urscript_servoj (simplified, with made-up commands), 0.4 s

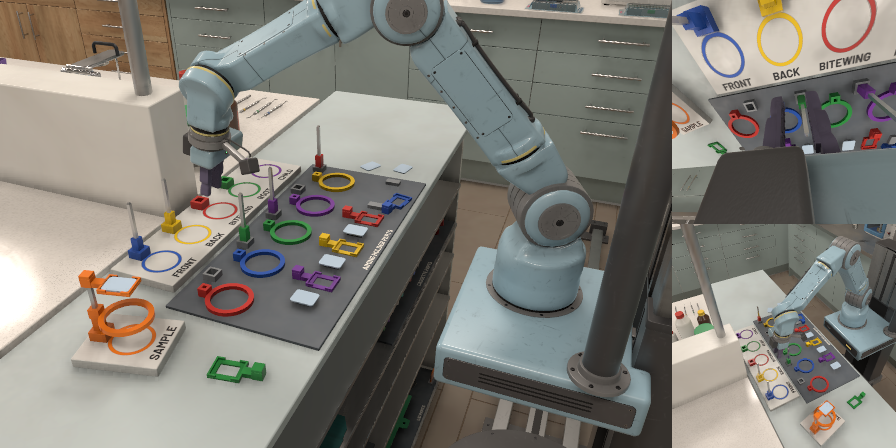R joints -23 32 -7 88 -14 59 1, 615 168 1023, 18 0 -98, -1 -100 -1, 22. Torso joints 504. Camera 20 972 1529, 34 -79 -51, -92 -39 -2
servoj([-0.3934, 0.5595, -0.1256, 1.5324, -0.2507, 1.0294, 0.0119])
rq_move(177)
set_torso([0.504])

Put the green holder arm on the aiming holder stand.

servoj([-0.4342, 0.4024, -0.1338, 1.7579, -0.2488, 0.9450, 0.0742])
